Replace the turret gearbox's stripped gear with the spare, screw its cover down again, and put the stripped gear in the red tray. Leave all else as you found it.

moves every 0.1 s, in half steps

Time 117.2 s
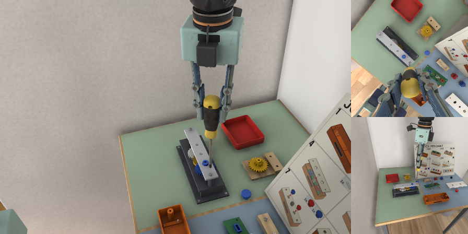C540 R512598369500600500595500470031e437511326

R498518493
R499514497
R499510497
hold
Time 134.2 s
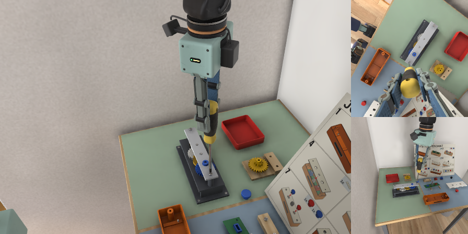C540 R510600367500600500555500584031e439509319

R506498502500608500500
R506500502502610501500
R504500499502608501500
R504500499500608500500
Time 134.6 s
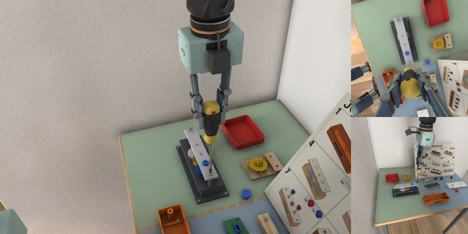C540 R512600367500600500599500516031e438510322

R505500498499608502500
R505502498499602502500
R503510497500564500500
R500516500501514498500
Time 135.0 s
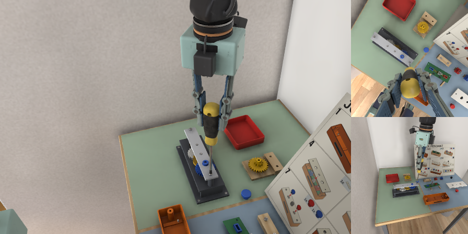C540 R512601367500600500591500459031e437511325

R497512501500458500500
R497512503498412499500
R495512502500392500500
R494510500500388500500
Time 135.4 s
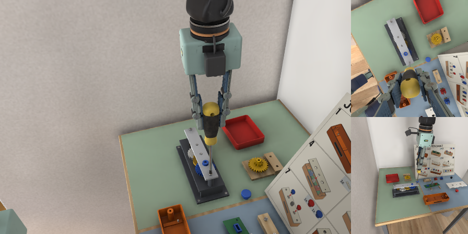C540 R511601368500600500599500510031e438510323

R496510499500388500500
R496510499500388500500
R496510499500388500500
R497510497498388499500
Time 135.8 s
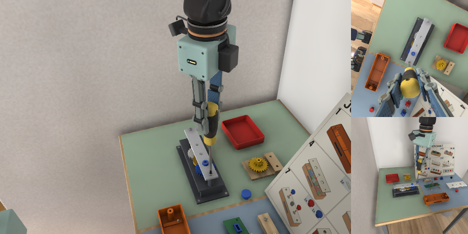C540 R510601367500600500551500586031e439510320

R497510497500388500500
R498508495500388500500
R498508493500388500500
R500508494500388500500
